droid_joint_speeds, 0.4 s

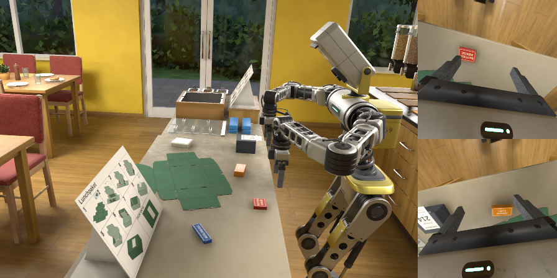R joints 79 60 -79 126 86 -94 67, 350 -215 171, 0 0 -100, 1 100 0, 110. L joints 80 58 -81 126 86 -93 67, 352 205 171, 0 -1 -100, 1 100 -1, 110. Torso joints 417. Base. Camera 566 1437 762, 4 -94 -34, -100 -5 3

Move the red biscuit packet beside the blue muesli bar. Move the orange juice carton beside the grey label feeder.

[0.00, 0.01, 0.00, 0.01, 0.00, 0.00, 0.01, 0.00, 0.00, 0.00, 0.00, 0.01, 0.00, 0.00, 0.01, 0.00, 0.000, 0.138, 0.000, -0.001]
